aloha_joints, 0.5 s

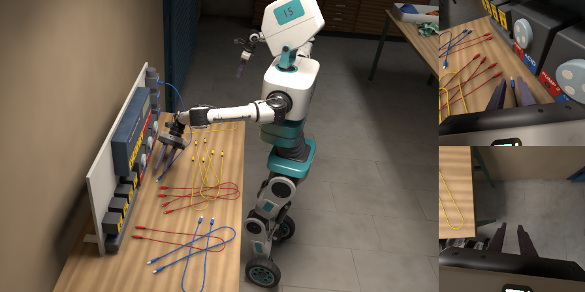R joints 132 90 -127 114 -92 81 -161, 415 -439 191, 25 2 -97, 10 -100 0, 32. L joints 87 32 -121 84 61 -96 145, 510 390 55, 7 74 -67, 100 -9 1, 32. Torso joints 388. Base. Camera -196 1679 1274, 25 -76 -59, -93 -35 6
[1.524, 0.551, -2.113, 1.465, 1.060, -1.669, 2.535, 0.25, 2.304, 1.564, -2.209, 1.991, -1.608, 1.419, -2.812, 0.25, 0.388, 0.000, 0.000, 0.000]

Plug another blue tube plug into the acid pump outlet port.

[1.469, 0.524, -2.140, 1.377, 1.058, -1.608, 2.546, 0.25, 2.305, 1.564, -2.208, 1.991, -1.607, 1.422, -2.811, 0.25, 0.387, 0.000, 0.000, 0.000]
